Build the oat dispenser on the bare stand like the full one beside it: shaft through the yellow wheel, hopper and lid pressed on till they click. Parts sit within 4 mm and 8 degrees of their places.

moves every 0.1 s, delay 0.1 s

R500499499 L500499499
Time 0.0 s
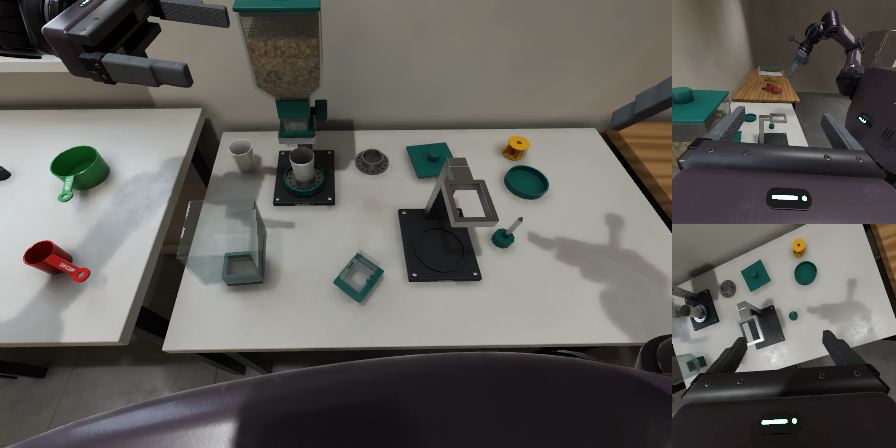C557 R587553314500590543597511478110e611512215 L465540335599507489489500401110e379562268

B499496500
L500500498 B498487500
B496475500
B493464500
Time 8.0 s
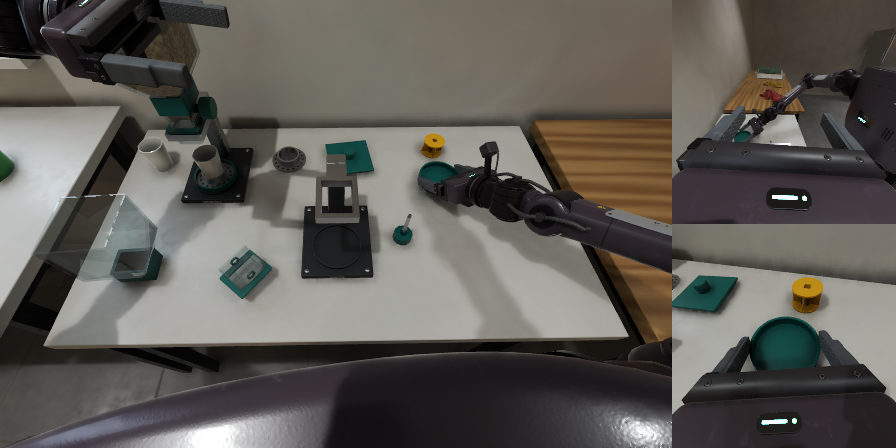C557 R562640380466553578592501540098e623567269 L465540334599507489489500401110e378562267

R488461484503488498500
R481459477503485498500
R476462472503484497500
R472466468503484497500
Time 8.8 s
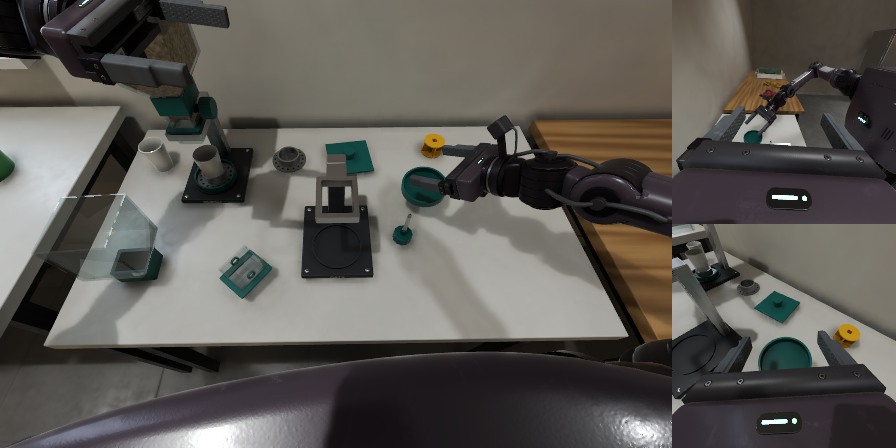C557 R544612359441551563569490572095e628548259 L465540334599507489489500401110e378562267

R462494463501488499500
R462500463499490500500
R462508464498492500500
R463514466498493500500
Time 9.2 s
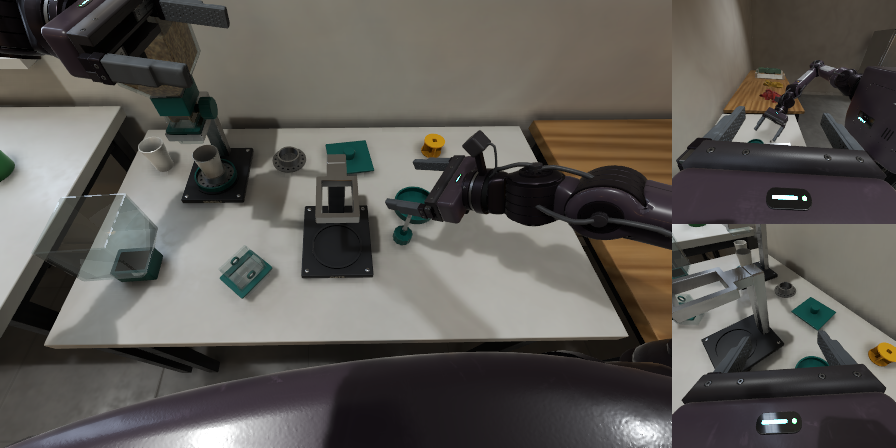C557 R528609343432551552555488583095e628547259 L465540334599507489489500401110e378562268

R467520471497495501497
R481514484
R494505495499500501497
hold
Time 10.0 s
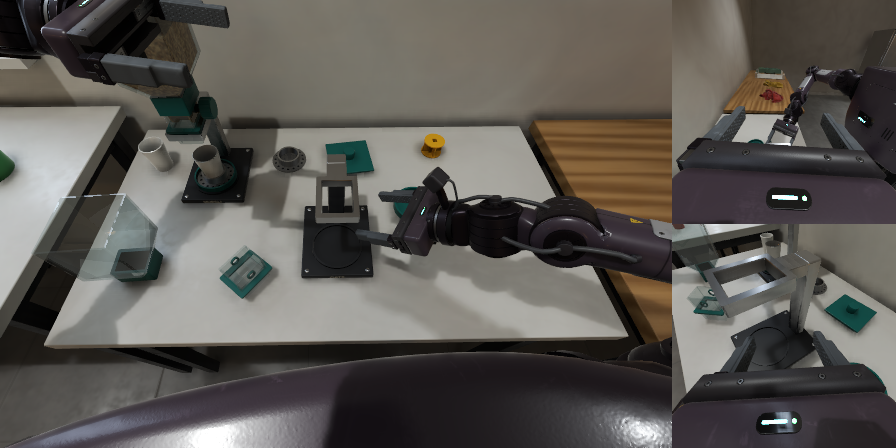C557 R514616332428552546549492587084e626555263 L465540334599507489489500401110e378562268

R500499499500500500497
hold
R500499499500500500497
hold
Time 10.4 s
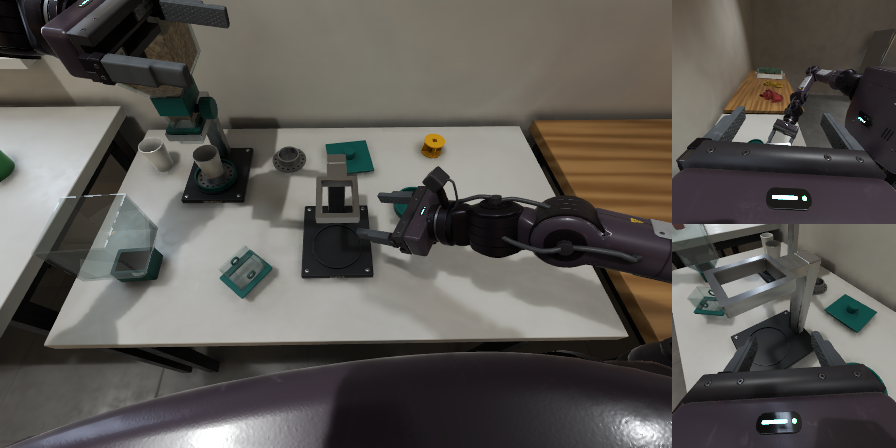C557 R514616332428553546549492587078e627555263 L465540334599507489489500401110e378562267

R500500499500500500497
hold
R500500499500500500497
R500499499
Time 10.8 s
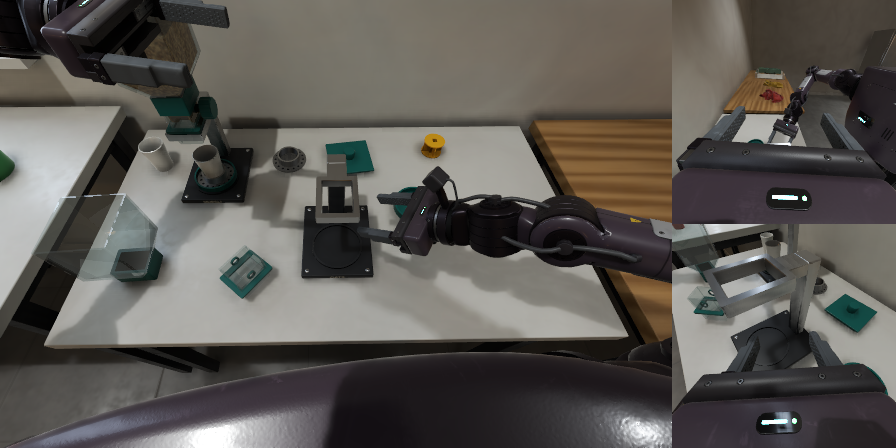C557 R514616332428553546549492587072e626555264 L465540334599507489489500401110e378562267

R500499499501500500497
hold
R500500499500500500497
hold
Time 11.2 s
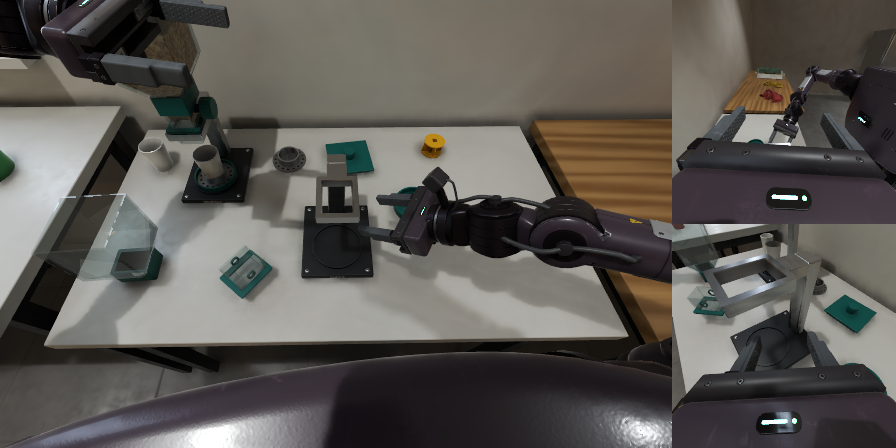C557 R514616332428552546549491587066e627555263 L465540334599507489489500401110e378562267

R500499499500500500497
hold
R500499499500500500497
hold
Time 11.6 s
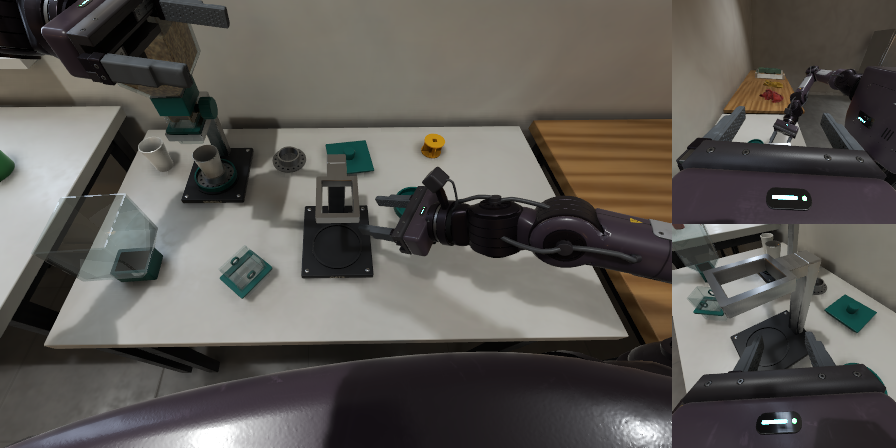C557 R514616332428552546549492587060e626555264 L465540334599507489489500401110e378562267

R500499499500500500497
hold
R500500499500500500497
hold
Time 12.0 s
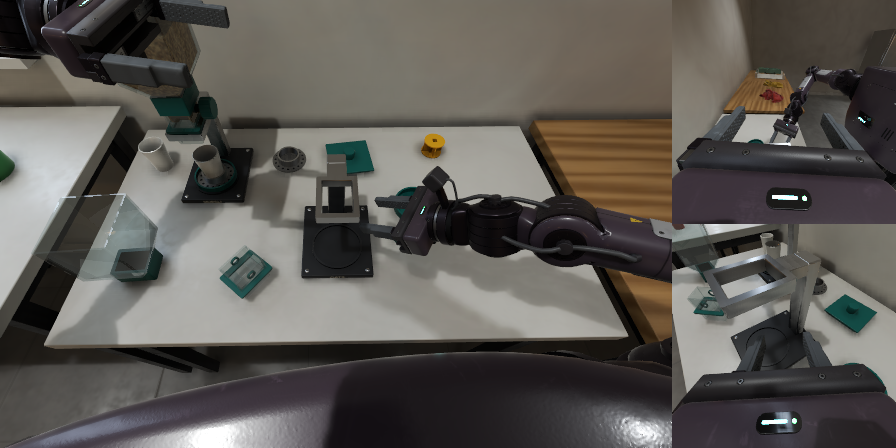C557 R514616332428553546549492587054e626555264 L465540334599507489489500401110e378562267

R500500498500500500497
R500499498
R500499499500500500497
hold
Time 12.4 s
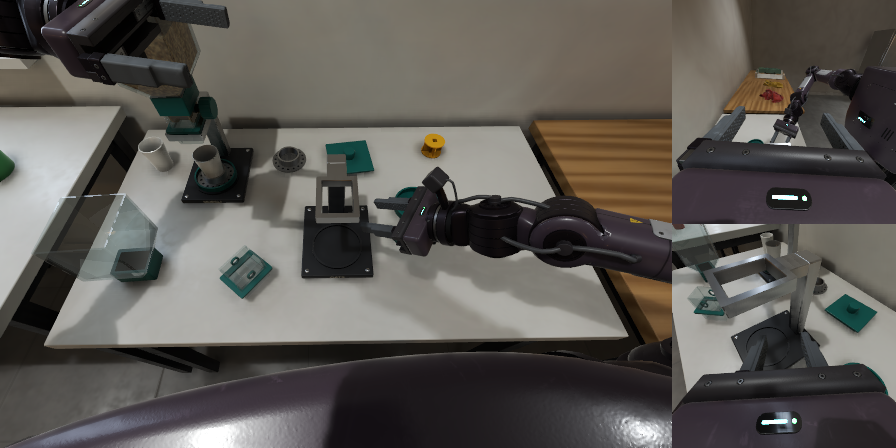C557 R514616332428553546549492587048e626555264 L465540334599507489489500401110e378562267

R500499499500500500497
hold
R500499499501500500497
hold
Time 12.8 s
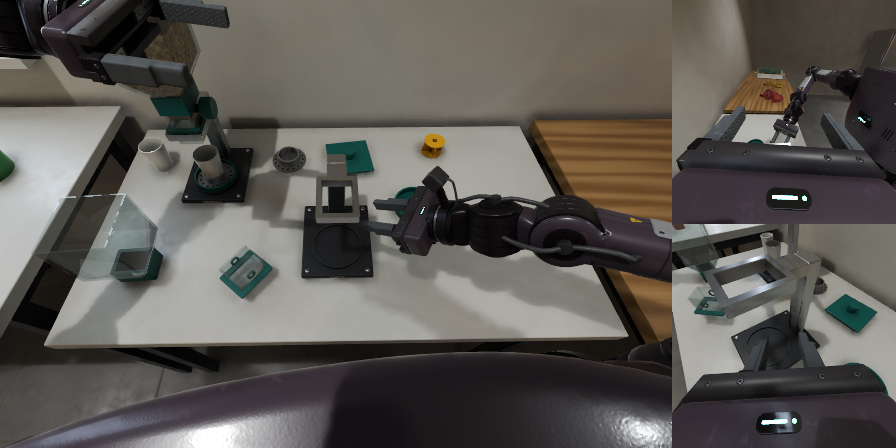C557 R514616332428553546549492587042e626555264 L465540334599507489489500401110e378562267

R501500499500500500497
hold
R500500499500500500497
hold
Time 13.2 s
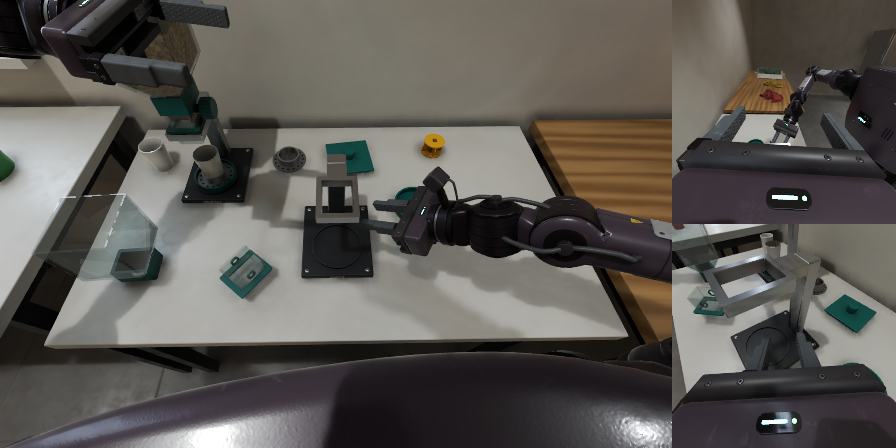C557 R514616332428552546549492587036e627555263 L465540334599507489489500401110e378562267

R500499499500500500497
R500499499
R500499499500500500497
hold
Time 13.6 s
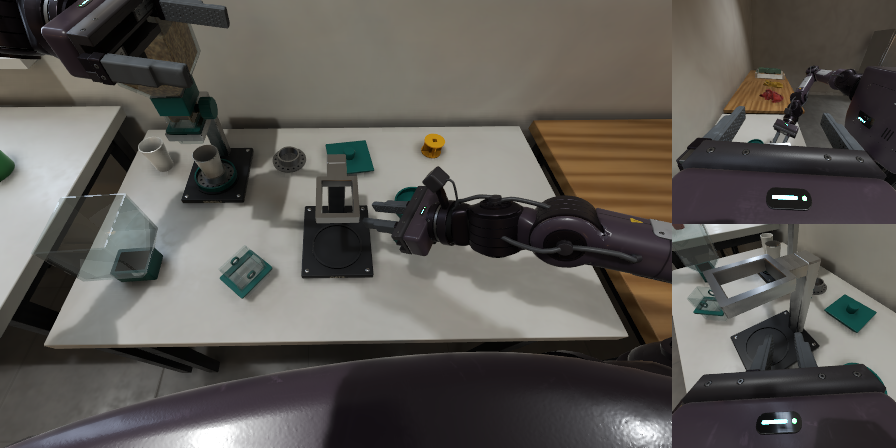C557 R514616332428552546549492587030e627555263 L465540334599507489489500401110e378562267

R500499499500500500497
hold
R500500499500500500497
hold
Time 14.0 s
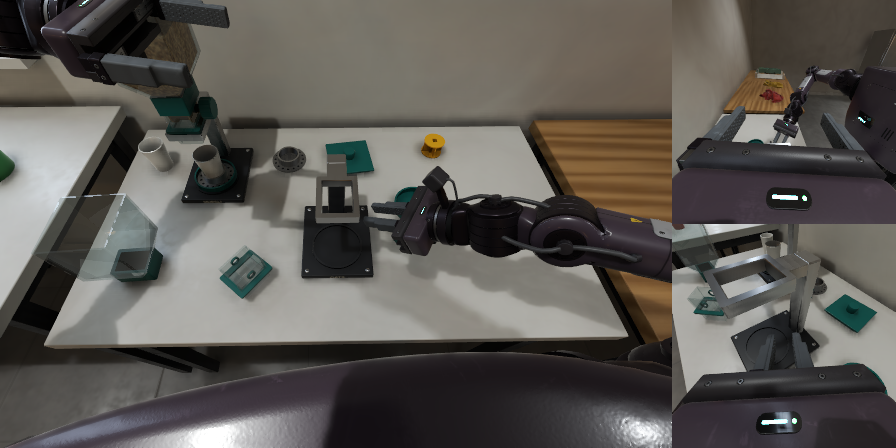C557 R514616332428553546549492587021e626555264 L465540334599507489489500401110e378562267

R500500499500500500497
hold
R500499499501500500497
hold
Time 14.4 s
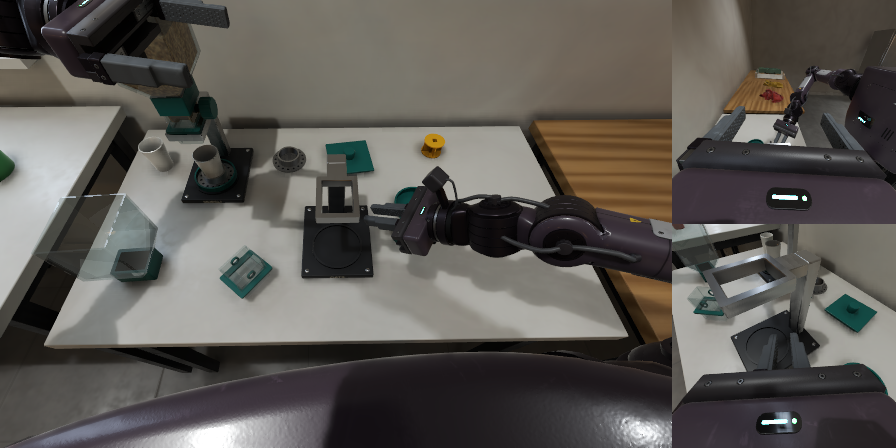C557 R514616332428553546549492587018e626555264 L465540334599507489489500401110e378562267

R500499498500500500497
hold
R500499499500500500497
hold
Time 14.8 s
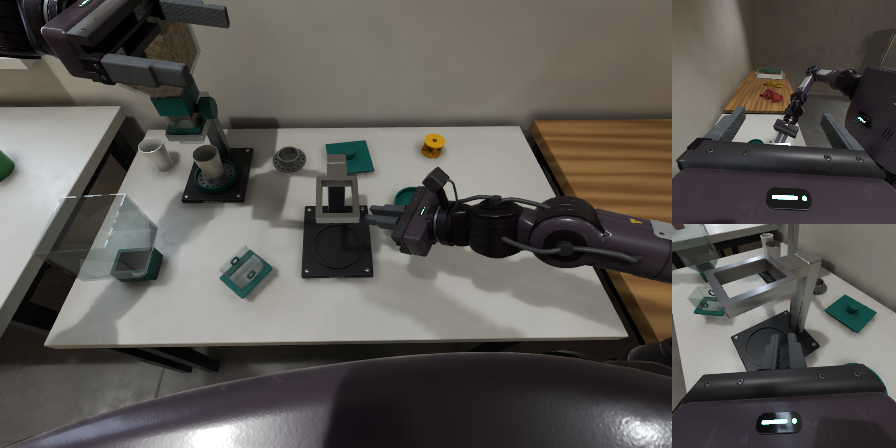C557 R514616332428552546549492587012e627555263 L465540334599507489489500401110e378562267

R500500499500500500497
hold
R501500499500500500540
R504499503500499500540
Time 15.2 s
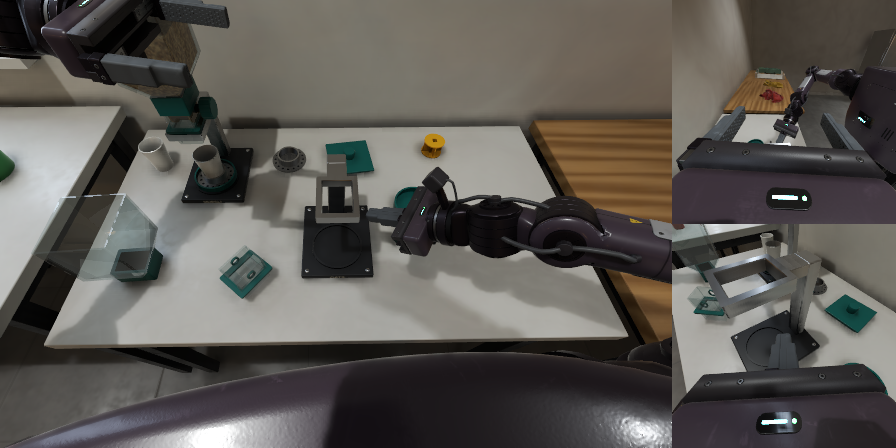C557 R514616332428552546549492587000e626555264 L465540334599507489489500401110e378562267

R509498507499497501540
R518493513498494502540
R527489519498490502540
R535490522498485502540
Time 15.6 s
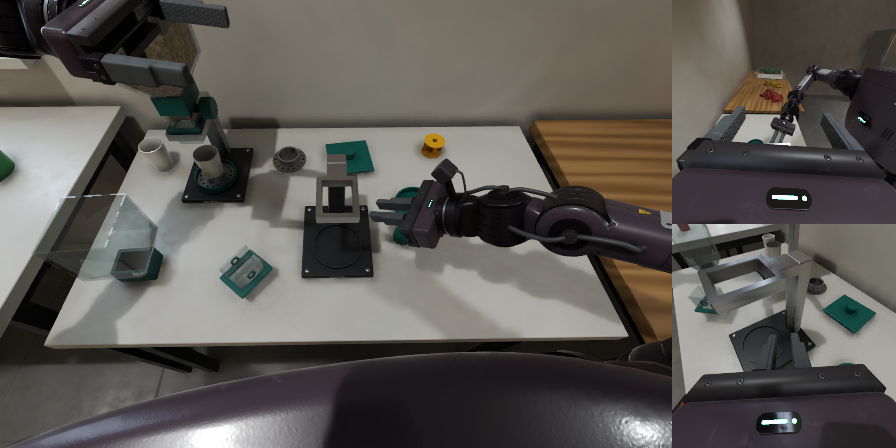C557 R519615335425552541545494589027e627553262 L465540334599507489489500401110e379562268

R541494523497482502540
R544502524497481502540
R543510524498481501540
R537518522499483500500
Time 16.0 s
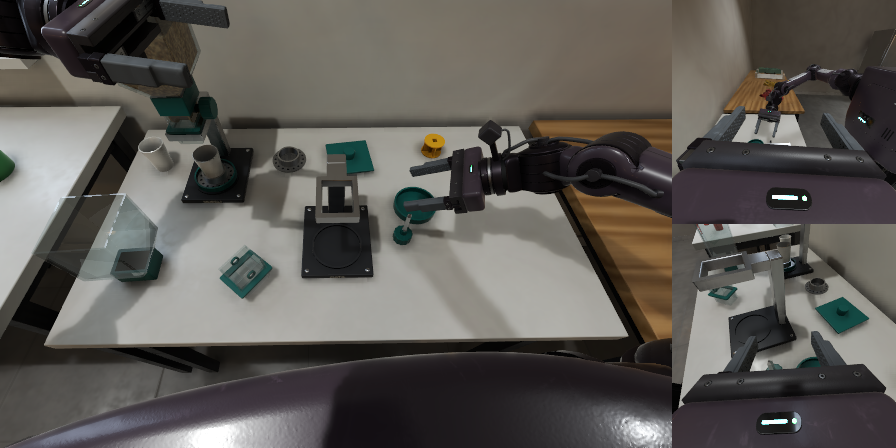C557 R536613346416551519522498598084e626554265 L465540335599507489489500401110e378562268

R530524521500484499500
R520526516500485499500e472517550
R508526511500488499500e473505546
R502526508500490498500e473497541
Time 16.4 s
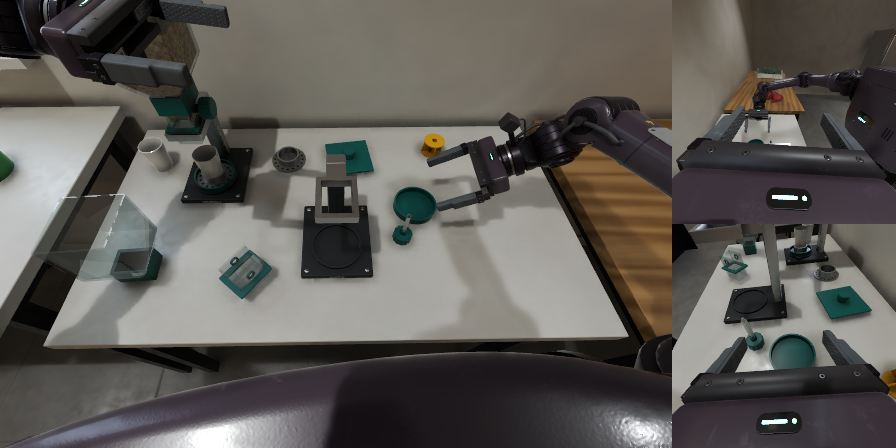C557 R550623355414551498498500600110e617565282 L465540334599507489489500401110e378562267

R500522504500493498500e479494532
R497514501500496498500e486496518
R496508498e493500509
R498504498501499499500e496499505
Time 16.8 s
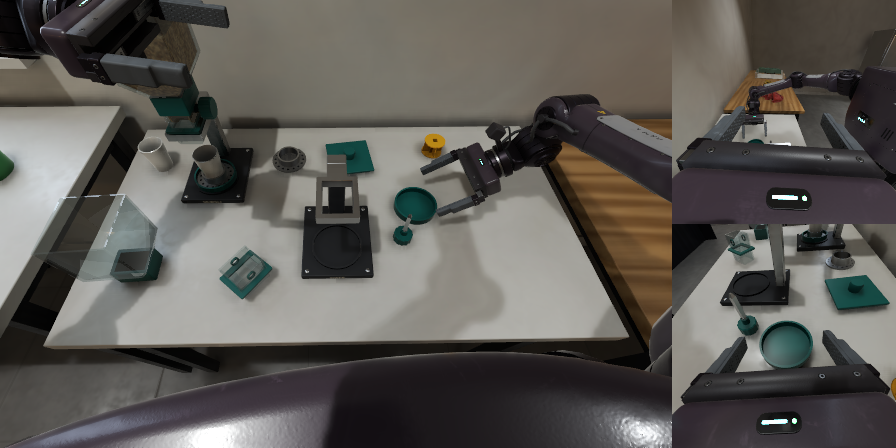C557 R550632358415552488486500599110e609563294 L465540334599507489489500401110e378562267

Re498498505
R499500499
hold
hold
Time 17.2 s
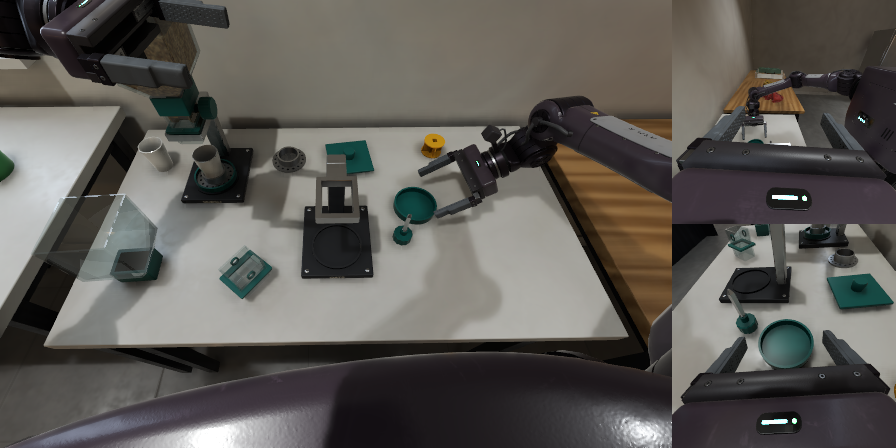C557 R550633358416553488485499599110e609563295 L465540334599507489489500401110e378562267

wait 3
R499499498
hold
hold
R496503498
R492508498
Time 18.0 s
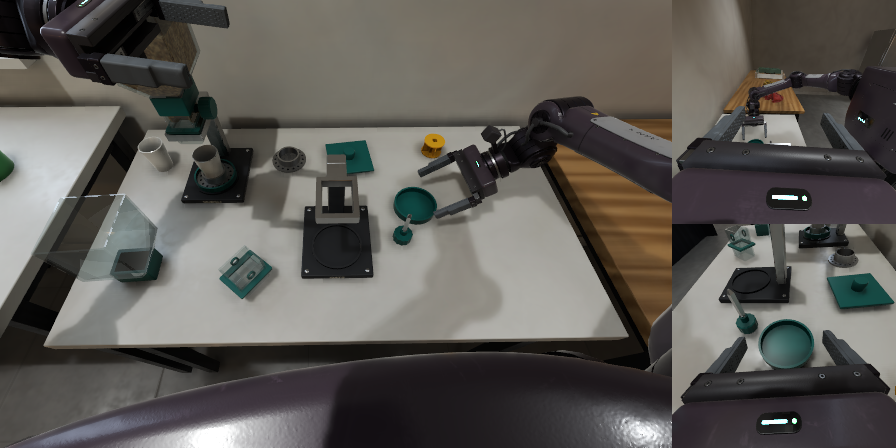C557 R550634358416553488486500599110e609563294 L465540334599507489489500401110e378562267

R488514498499500500500e493504506
R487517498e493503506
R489515498e494504505
R492510498e495504503
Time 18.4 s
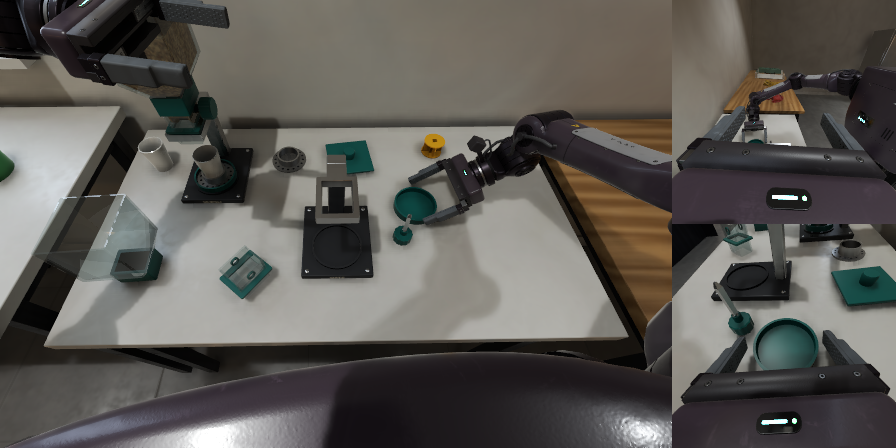C557 R545640357416553487485501599110e608565296 L465540334599507489489500401110e378562267

R496504498
hold
hold
R500500499500500500486
hold
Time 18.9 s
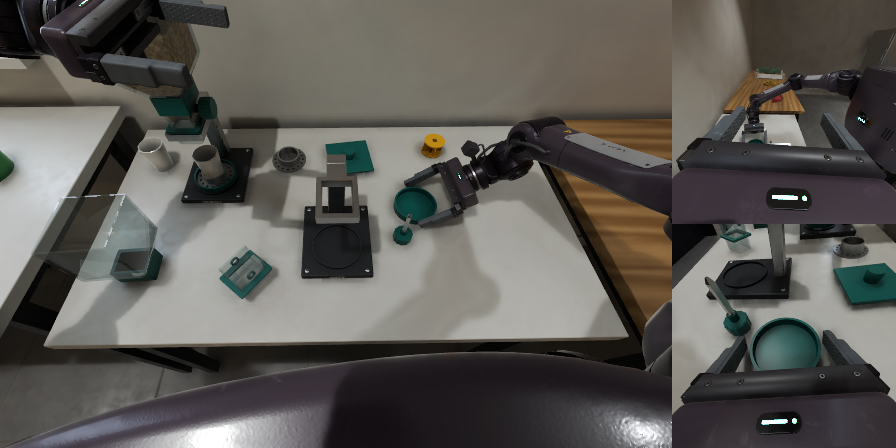C557 R543642357416553487486501599110e607565296 L465540334599507489489500401110e378562267

hold
hold
hold
hold
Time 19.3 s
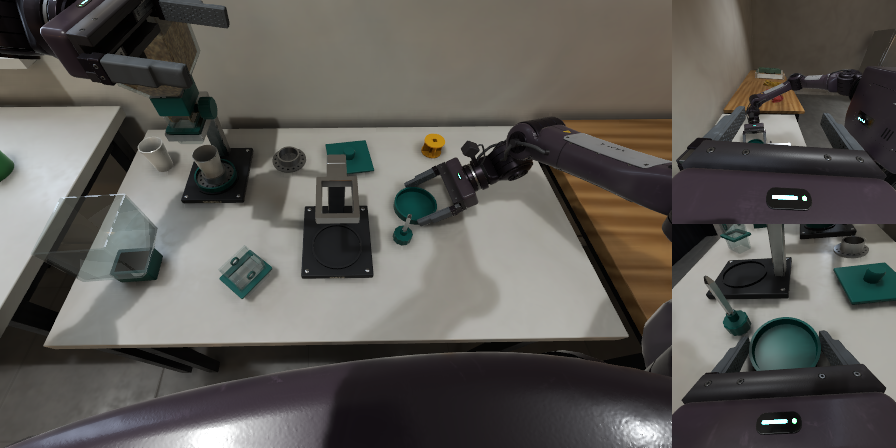C557 R543643357416553487485501599099e607566296 L465540334599507489489500401110e378562267

hold
R499499499501500500496
hold
R500499498
hold
R500498499
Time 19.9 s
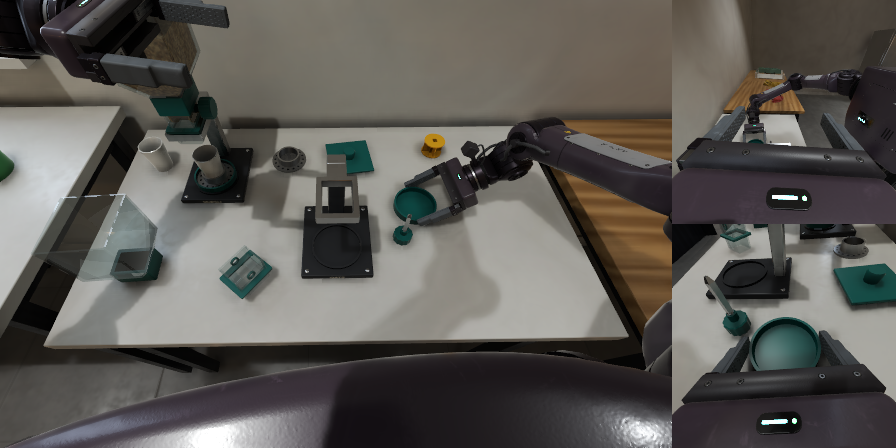C557 R543642357416553488485500599099e607566296 L465540334599507489489500401110e378562267

R499494499
R499486499
R499474499
R499464499
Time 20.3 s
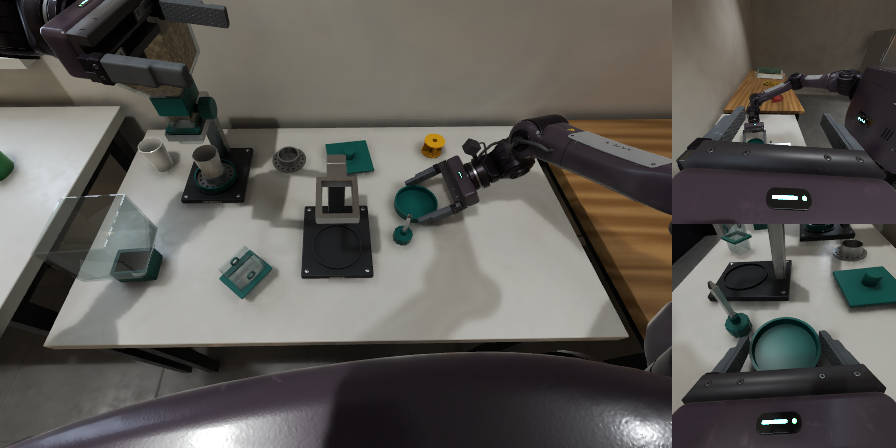C557 R543640357416553488486500599099e608564295 L465540334599507489489500401110e378562267

R496455497501501498500
R493450493502502497500
R489451486503504496500
R485456479504506495500
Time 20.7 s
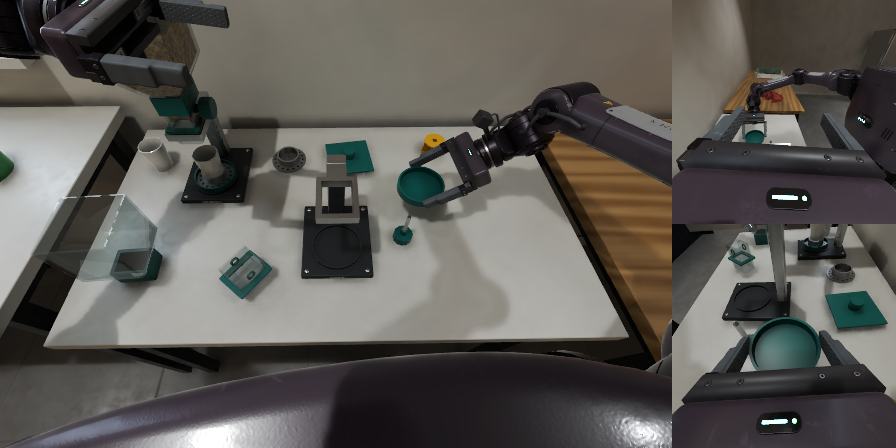C557 R542621356417555490487499599099e614558289 L465540334599507489489500401110e378562267

R480464471505507496500
R476474465505509497500
R472487461504511498500
R470499460503513500500
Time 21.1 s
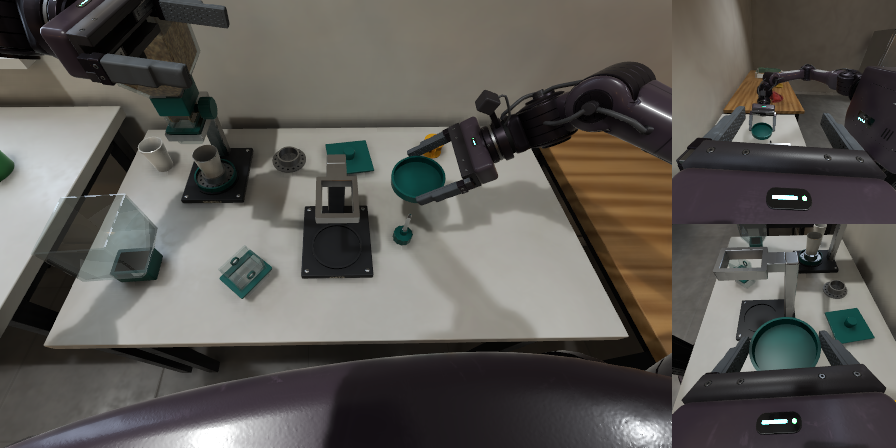C557 R534606345421561504499492600099e623553273 L465540334599507489489500401110e378562267

R468511463501514503500
R467521467499515505500
R467530475498516506500
R468536484497516506500
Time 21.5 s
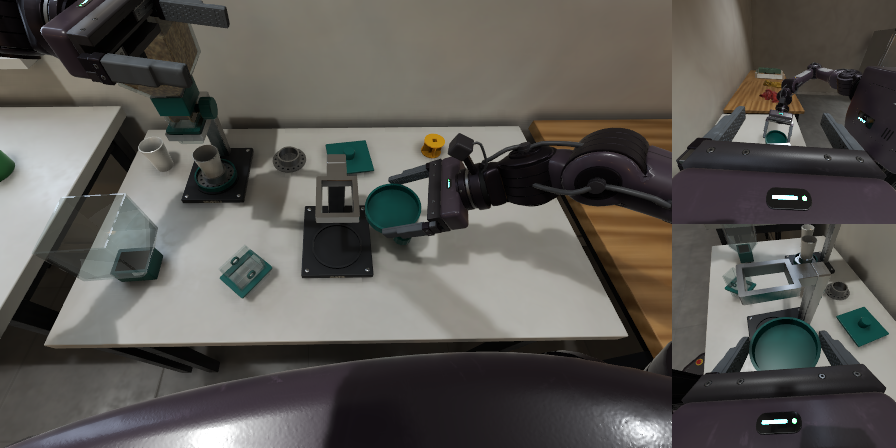C557 R520610330422559522521491597099e627551263 L465540334599507489489500401110e378562268

R468540494497515506500e490524529
R468540502497513505500e484531536
R471535507498509503500e481531535
R474528508498506502500
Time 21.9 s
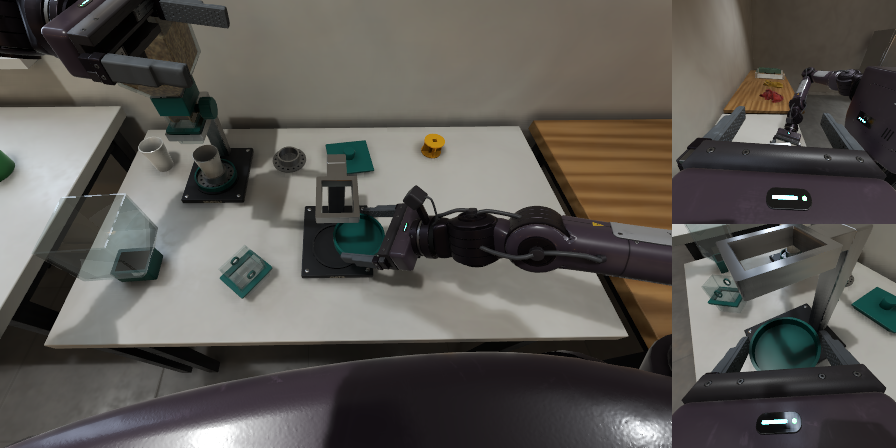C557 R506626327424554537543498590099e623560273 L465540335599507489489500401110e378562268

R481517507499503501500
R488509505500501500500
R494504503
hold
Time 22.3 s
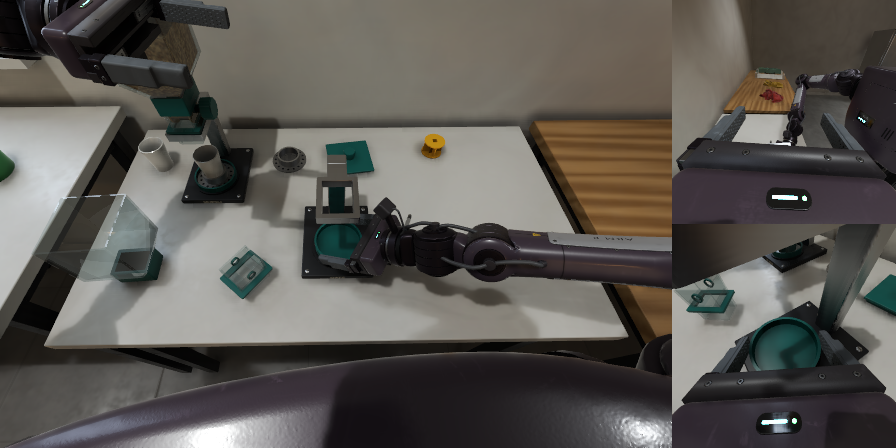C557 R497635330426553541548501587099e617569282 L465540334599507489489500401110e379562267

hold
R500500499
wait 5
R501499500
hold
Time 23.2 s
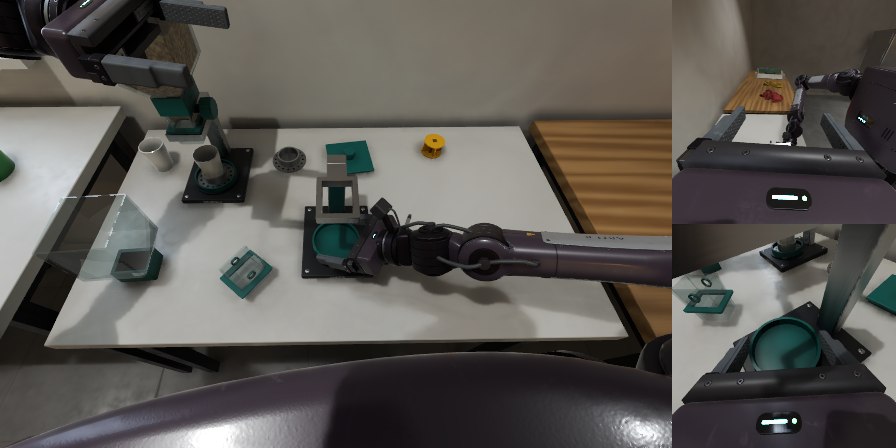C557 R496636330426553541548501588099e616570282 L465540334599507489489500401110e379562267

hold
hold
R501503499
R502506499
R501507499
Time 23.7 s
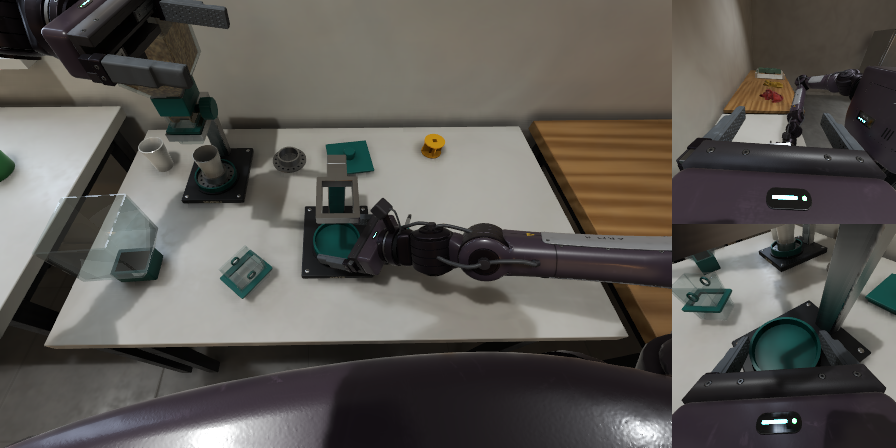C557 R497637331426553541548501588099e616570282 L465540334599507489489500401110e379562267

R500506498
R500504498
hold
hold
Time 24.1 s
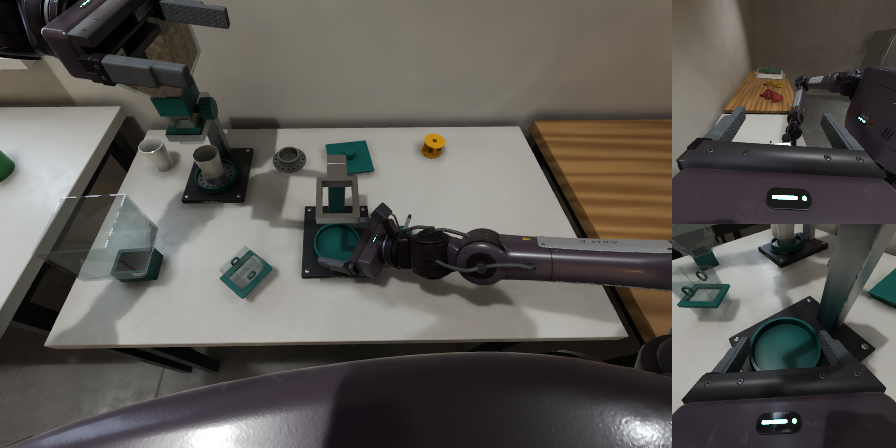C557 R497639330425553541548501588099e616571283 L465540334599507489489500401110e379562267

R500500499500500500511
hold
hold
R500499500
hold
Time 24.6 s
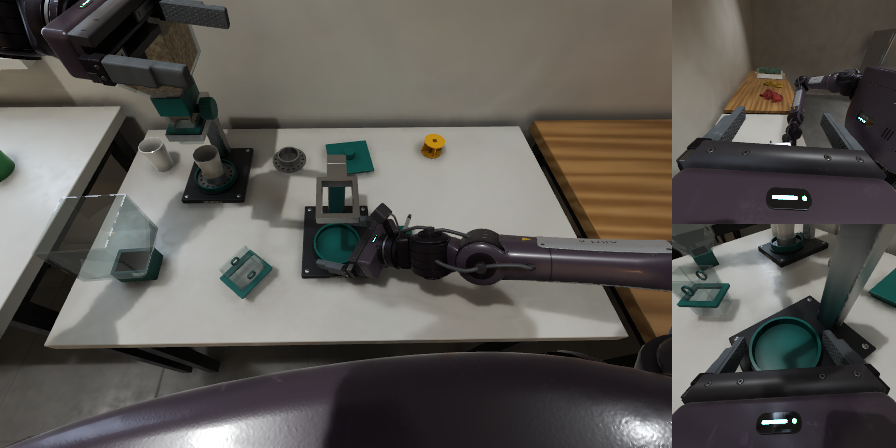C557 R497639330426553541548501588110e616571283 L465540334599507489489500401110e379562267

hold
hold
R505496497
R510492494501500500470
R515487491502499499500
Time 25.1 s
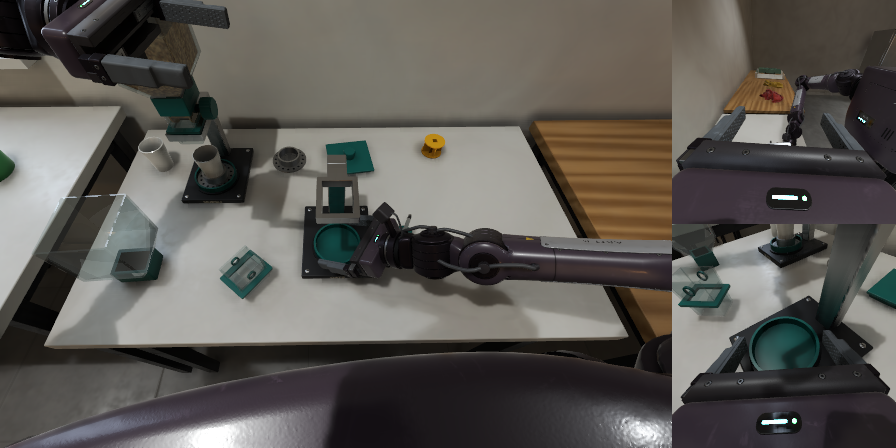C557 R498638330426553541548501588110e616570282 L465540334599507489489500401110e379562267

R519482490503498497500
R517474497505496493500
R514469507508493490500
R512468520509491488500
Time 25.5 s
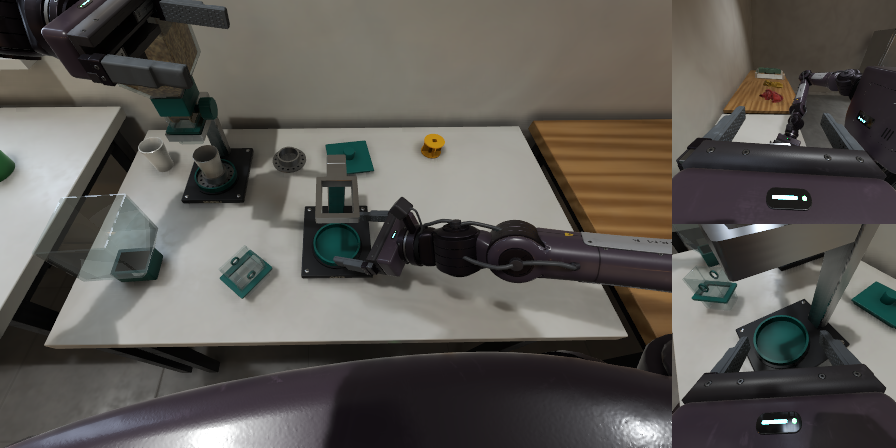C557 R505629328428556541544491589094e621563275 L465540334599507489489500401110e378562268

R513470529509491487500
R515475538509491488500
R516482545508492490500
R515489549505494493500
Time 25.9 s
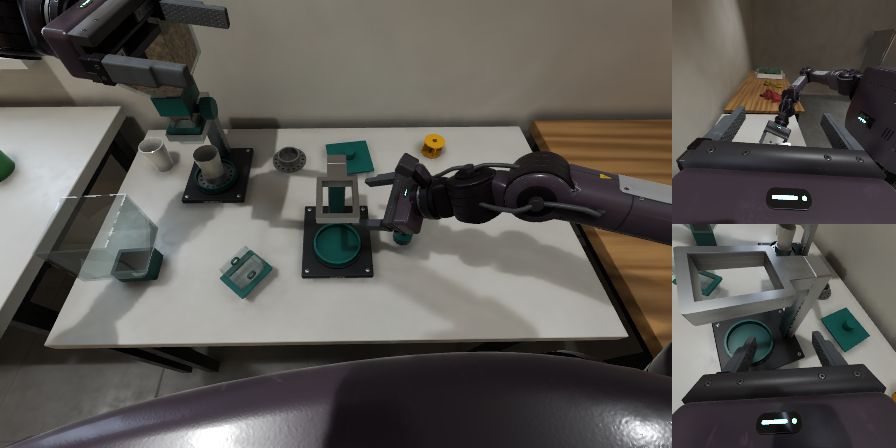C557 R512617343433563540528472592080e622557276 L465540334599507489489500401110e379562267

R514496551502496497500e488501523
R510502551498499501500e485502526
R504507550496501504500
R494510549493503507500
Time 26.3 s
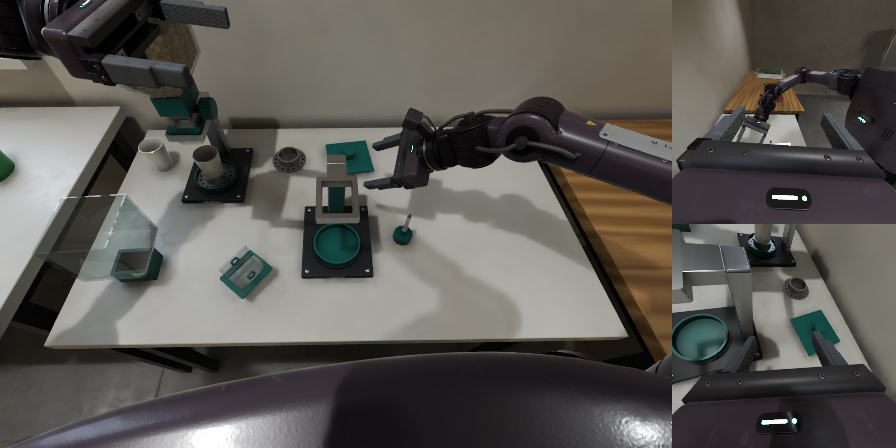C557 R517616366433564537523471593080e617557285 L465540334599507489489500401110e378562267

R483511546491505510500
R471510540490506512500
R460509532490506512500
R453507523492505510500
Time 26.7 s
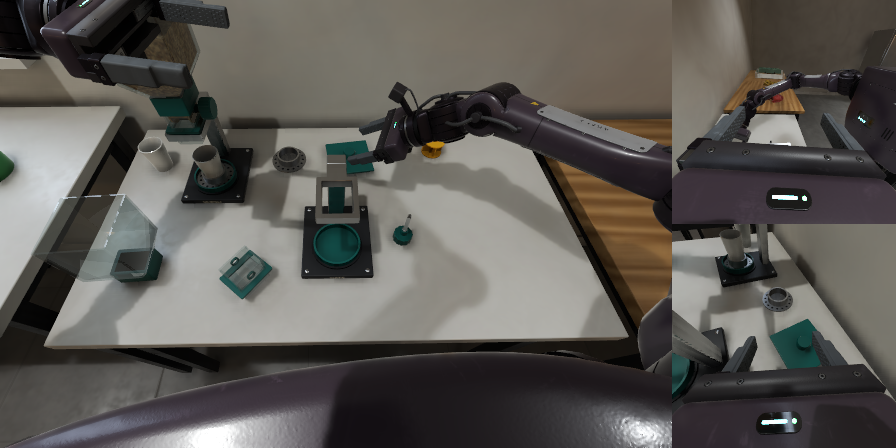C557 R507621385425558533532489594080e605563299 L465540334599507489489500401110e378562267

R450507516494504508500
R448509511496503505500
R449512509
R456516507
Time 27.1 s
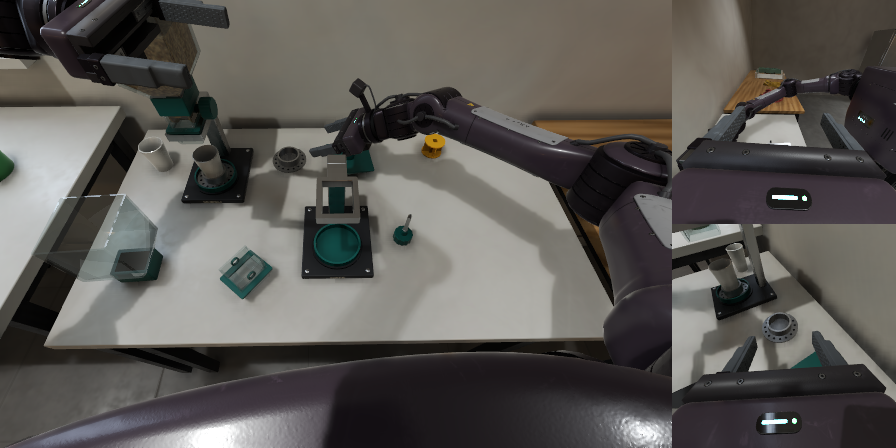C557 R485625392421553531537501593080e587570310 L465540334599507489489500401110e379562267

R466518505
R479515503
R490509501
R497505500
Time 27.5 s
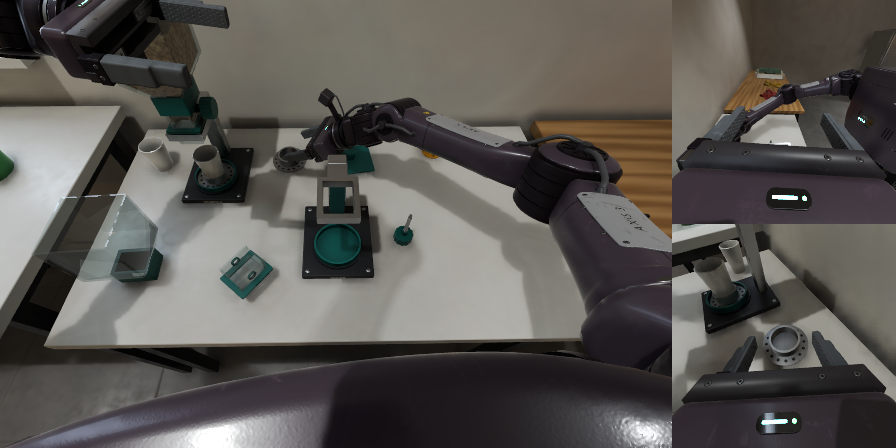C557 R472632395421553531537500593080e573574314 L465540334599507489489500401110e379562267

hold
R500500499
hold
R501499499
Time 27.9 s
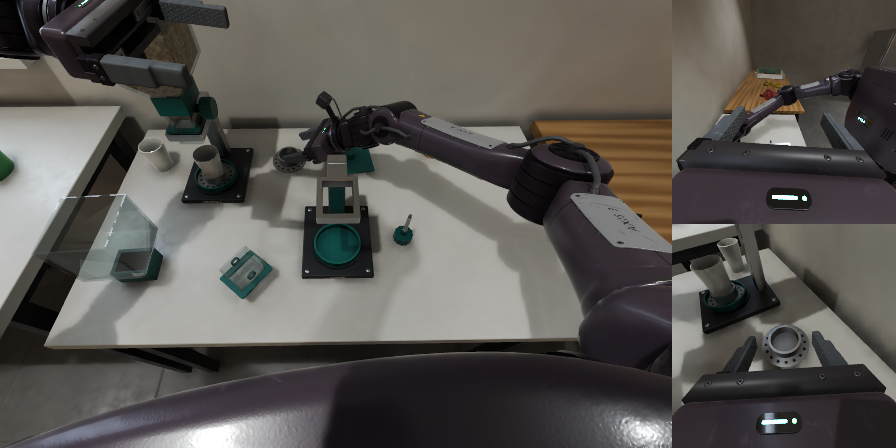C557 R471634395421553531537500593080e571575314 L465540334599507489489500401110e379562267

hold
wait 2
R501498499
R502498499
hold
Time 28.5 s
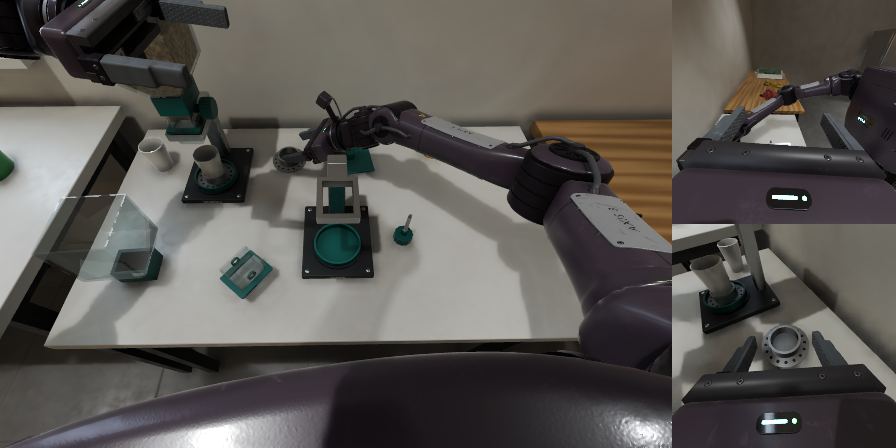C557 R471633395421553532537500593080e571575314 L465540334599507489489500401110e379562267

hold
hold
R497503499
R494508501
R491514502
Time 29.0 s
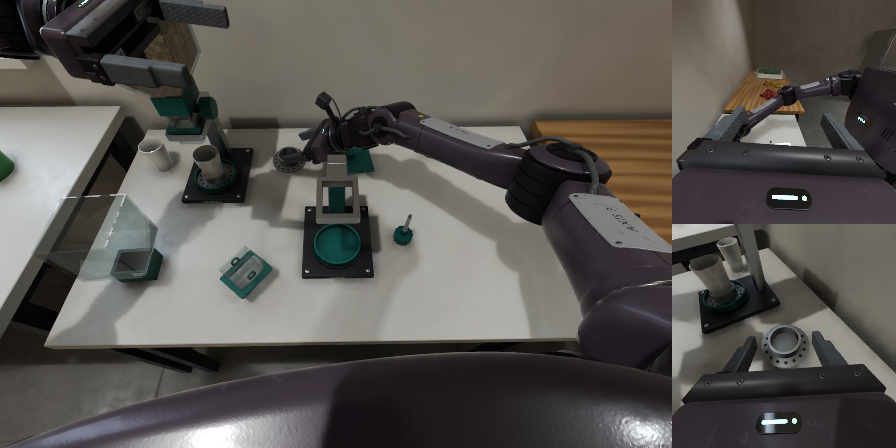C557 R470635395421553531537500593080e570575314 L465540334599507489489500401110e379562267

R489517503
R491515502
R494509501
R498504500
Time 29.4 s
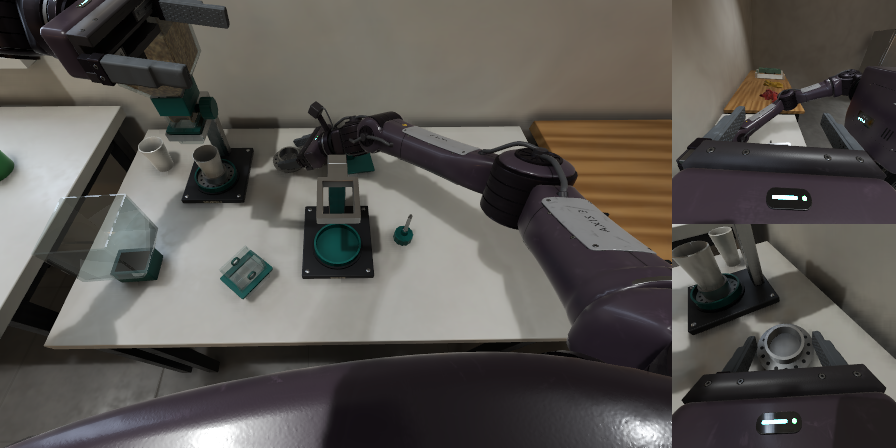C557 R466641397421553531537500593080e563577315 L465540334599507489489500401110e379562267

R500500499
hold
R501498499500499500474
R501499499
